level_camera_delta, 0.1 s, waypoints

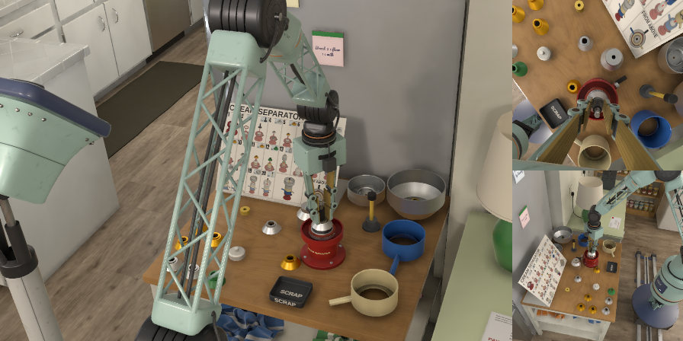R 93 1098 1469, 0 100 -1, 90 0 43, 28. Base. Camera 1992, -4 54 84, 100 8 0

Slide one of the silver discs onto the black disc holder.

R500509500501498500494 B500500500
